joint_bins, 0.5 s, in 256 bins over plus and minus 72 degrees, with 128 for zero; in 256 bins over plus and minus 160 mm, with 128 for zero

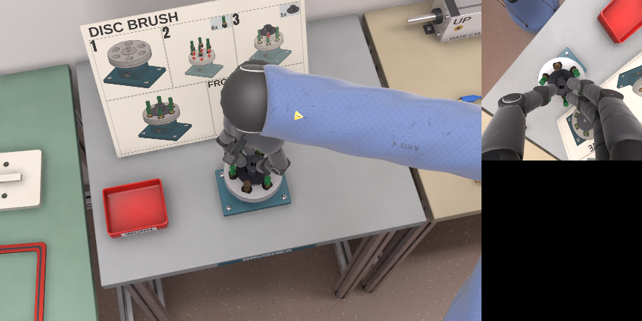R joints 144 34 -116 115 -78 42 122, 623 -161 1026, -1 0 -100, 72 69 0, 17, tips 0 -20 176, 15 19 178, -15 19 178. Torso joints 418. Base. Camera 161 -58 2098, 40 -7 -92, -18 -98 -1

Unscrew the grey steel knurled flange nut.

133 125 119 129 137 130 197 29 128 128 128 128 128 128 128 128 128 129 128 128 128
